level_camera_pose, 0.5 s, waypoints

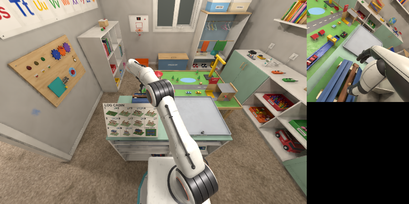R -50 646 697, -14 99 0, 99 14 -3, 111, tips 22 0 176, 33 133 178, 9 133 178, -14 57 94, -31 56 84. Base. Head 0 48. Camera 842, 0 74 67, 100 0 0
R488662424486599500599514497111t500500500i500500500m500500500r500500500l500500500 B500500500 E500500

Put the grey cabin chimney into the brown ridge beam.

R491652422487599499599513504084t500516500i500485500m500486500r500500499l500501499 E499500
